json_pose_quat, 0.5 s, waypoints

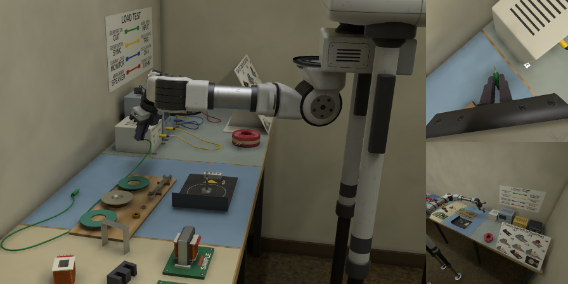R 809 -318 99, 36 -19 -91, -47 -88 0, 10. Base. Camera 308 1250 640, 15 -93 -33, -99 -16 1
{"arm": {"position": [0.809, -0.318, 0.099], "rotation": [0.051, 0.948, -0.237, 0.204], "gripper": 0.010}, "base": [0.000, 0.000, 0.000]}

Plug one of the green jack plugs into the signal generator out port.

{"arm": {"position": [0.741, -0.435, 0.120], "rotation": [0.005, 0.978, -0.010, 0.209], "gripper": 0.000}}
